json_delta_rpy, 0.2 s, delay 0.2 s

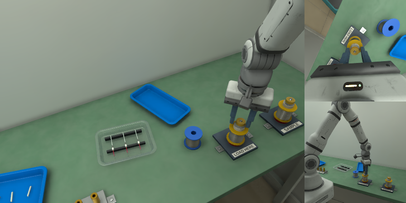R 490 -146 102, 0 0 -100, 61 79 0, 34. Base. Camera 113 195 608, 72 -16 -68, -26 -96 -5

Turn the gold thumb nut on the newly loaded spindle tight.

{"arm": {"rotation": {"roll": -0.1, "pitch": 0.2, "yaw": 0.2}, "grip": 0.15}}
